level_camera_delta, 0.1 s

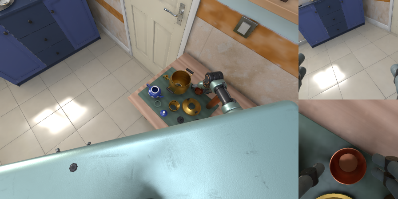R 351 810 436, 6 97 23, 97 0 -24, 72, tips 0 -45 145, 12 44 146, -12 44 146. L -409 763 52, -40 42 82, 91 30 29, 126, tips 0 75 145, 12 -74 147, -12 -74 147. Base. Camera 867, 0 91 41, 100 0 0

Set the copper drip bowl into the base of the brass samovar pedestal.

R499514500500500500501t500500500i500500500m500500500 L500500500 B500500500
